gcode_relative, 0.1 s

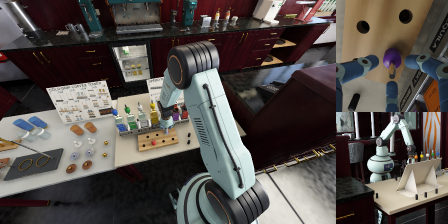R 430 19 841, -1 0 -100, 92 -39 0, 42, tips 0 -29 146, 25 14 146, -25 14 147. Base. Camera 40 179 1552, 58 -26 -77, -41 -91 0

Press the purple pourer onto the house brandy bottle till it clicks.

G91 G1 X-0.3 Y-0.1 Z-10.2 A0.0 B0.0 C0.0 S28.1
M100 (index) 3.4 1.7 0.1
